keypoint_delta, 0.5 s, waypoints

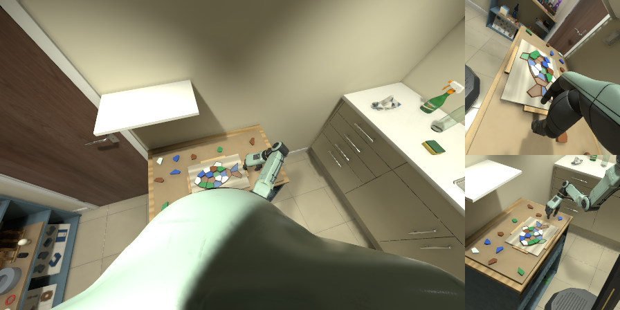R 120 895 449, 0 100 7, -100 -1 9, 27, tips 19 24 149, 20 88 150, 8 52 89, -13 48 80. Base. Camera 986, 0 85 53, 100 0 0

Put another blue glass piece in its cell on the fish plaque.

R605509497487500460516502507t500499500i500500500m500499500r500500500 B500500500
